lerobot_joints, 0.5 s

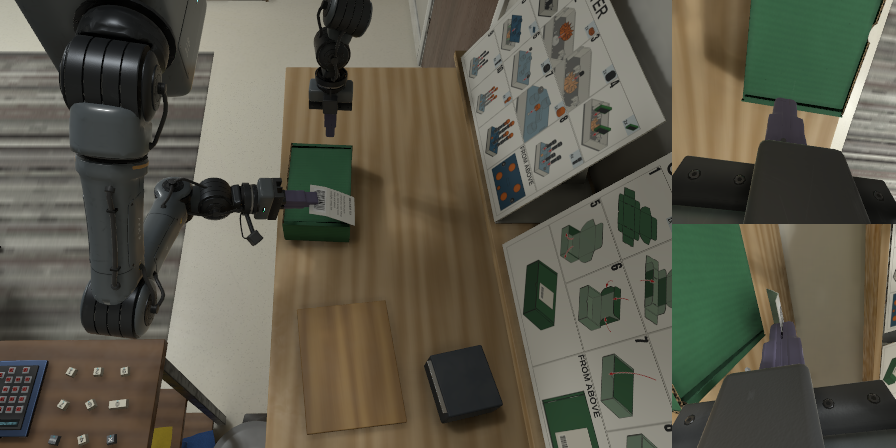R joints -11 41 -82 116 73 -5 -73, 282 -133 920, 95 16 -26, 26 0 96, 0. L joints 70 28 -97 117 -73 -22 81, 324 50 941, -1 -17 -99, -100 5 0, 0. Torso joints 526. Base. Camera 316 -733 1831, 2 51 -86, 100 -1 1
{"right_j1.pos": -10.8, "right_j2.pos": 40.9, "right_j3.pos": -82.3, "right_j4.pos": 115.6, "right_j5.pos": 72.9, "right_j6.pos": -5.1, "right_j7.pos": -73.3, "right_grip.pos": 0, "left_j1.pos": 70.1, "left_j2.pos": 28.5, "left_j3.pos": -96.8, "left_j4.pos": 117.2, "left_j5.pos": -72.9, "left_j6.pos": -21.6, "left_j7.pos": 81.4, "left_grip.pos": 0, "t1.pos": 526.5, "forward.pos": 0.0, "left.pos": 0.0, "turn_left.pos": 0.0}

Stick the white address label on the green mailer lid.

{"right_j1.pos": -21.2, "right_j2.pos": 26.4, "right_j3.pos": -74.6, "right_j4.pos": 111.0, "right_j5.pos": 68.9, "right_j6.pos": 1.6, "right_j7.pos": -83.3, "right_grip.pos": 0, "left_j1.pos": 70.2, "left_j2.pos": 28.4, "left_j3.pos": -96.8, "left_j4.pos": 117.1, "left_j5.pos": -72.9, "left_j6.pos": -21.6, "left_j7.pos": 81.4, "left_grip.pos": 0, "t1.pos": 526.4, "forward.pos": -0.2, "left.pos": -0.2, "turn_left.pos": 0.0}
